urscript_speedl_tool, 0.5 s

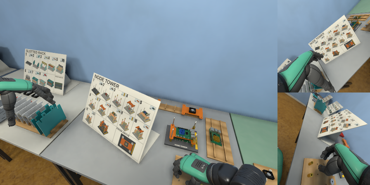R 159 532 199, -3 100 7, -68 -7 73, 22, tips 15 28 125, 23 66 125, 7 66 126, -10 40 66, -21 39 60. L -339 298 306, 0 100 0, -55 0 -84, 96, tips 15 12 123, 21 -106 124, 4 -106 125, -13 -107 122, -28 -104 102. Base. Head 5 34. Camera 611, 0 59 80, 100 0 0

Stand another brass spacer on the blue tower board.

speedl(in_tool([0.039, -0.014, 0.039, 0.01, 0.00, 0.17]), a=5) # right
rq_move(196) # right
set_thumb([0.000, 0.000, 0.000]) # right
set_index([0.000, 0.000, 0.000]) # right
set_middle([0.000, 0.000, 0.000]) # right
set_ring([0.000, 0.000, 0.000]) # right
set_little([0.000, 0.000, 0.000]) # right
speedl(in_tool([0.000, 0.000, 0.000, 0.00, 0.00, 0.00]), a=5) # left
rq_move(0) # left
set_thumb([0.000, 0.000, 0.000]) # left
set_index([0.000, 0.000, 0.000]) # left
set_middle([0.000, 0.000, 0.000]) # left
set_ring([0.000, 0.000, 0.000]) # left
set_little([0.000, 0.000, 0.000]) # left
set_base([0.000, 0.000, 0.000])
set_head([0.00, 0.00])
